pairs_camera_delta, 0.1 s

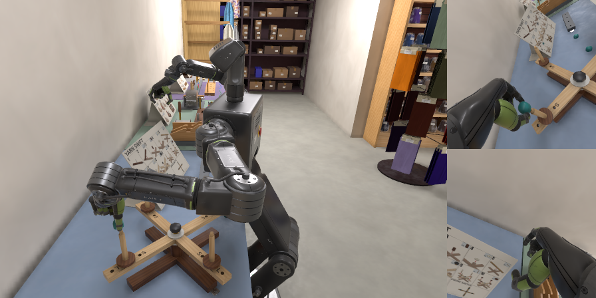R -313 -229 1440, -2 91 41, -96 -13 23, 39, tips 15 10 115, 15 84 115, 6 43 74, -10 41 66, -21 39 60. L -291 201 787, -1 90 43, 49 38 -78, 12, tips 15 -28 124, 15 -65 125, 7 -45 63, -10 -43 56, -22 -42 51. Base. Camera 772, 1 -91 -42

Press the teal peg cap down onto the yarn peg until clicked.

R: position x=+0 y=+0 z=+0 grip=+1 thumb thumb_x=+0 thumb_y=+1 thumb_z=-1 index index_x=+0 index_y=+0 index_z=+0 middle middle_x=+0 middle_y=+0 middle_z=+0 little little_x=+0 little_y=+0 little_z=+0 | L: position x=+4 y=+9 z=+4 grip=-12 thumb thumb_x=+1 thumb_y=-11 thumb_z=-3 index index_x=+1 index_y=+11 index_z=-3 middle middle_x=+0 middle_y=+0 middle_z=+0 ring ring_x=+0 ring_y=+0 ring_z=+0 little little_x=+0 little_y=+0 little_z=+0 | base forward=+0 left=+0 turn_left=+0.0
